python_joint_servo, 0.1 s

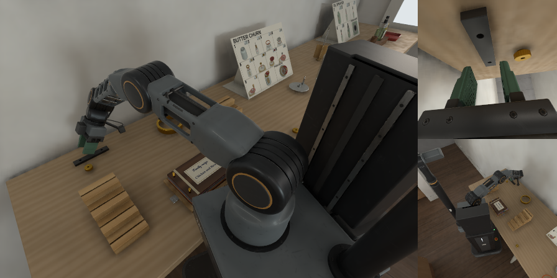R joints 61 72 51 41 59 75, 453 -498 898, 54 20 -82, -35 94 0, 38. Torso joints 575. Base. Camera 250 192 1445, -28 -69 -67, -93 38 -1
arm.servo_j([1.071, 1.251, 0.892, 0.721, 1.035, 1.316])
arm.gripper.move(0.038)
torso.move(0.575)
base.move(0.000, 0.000, 0.000)

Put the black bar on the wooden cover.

arm.servo_j([1.059, 1.293, 0.867, 0.731, 1.015, 1.311])
